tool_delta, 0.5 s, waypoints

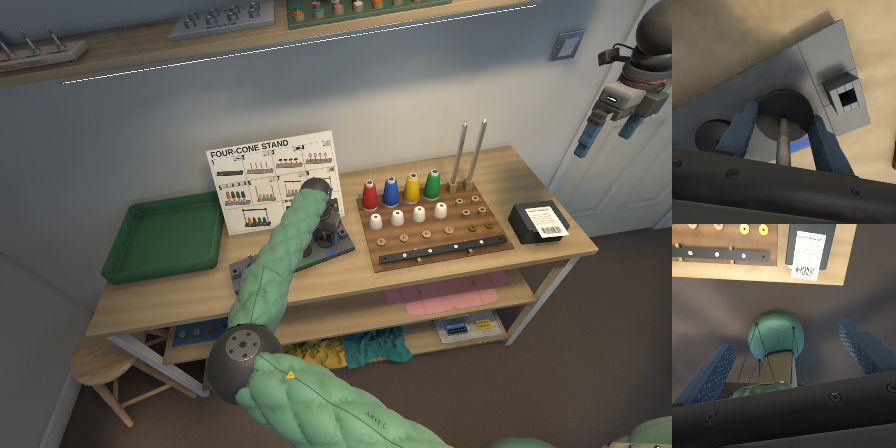R 497 431 552, 0 100 0, 92 0 40, 110. L -121 816 656, 0 100 0, 95 0 -32, 53. Base. Camera 855, -8 75 66, 99 11 0

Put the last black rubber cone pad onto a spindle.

R500500500 L500500504500500500513 B500500500
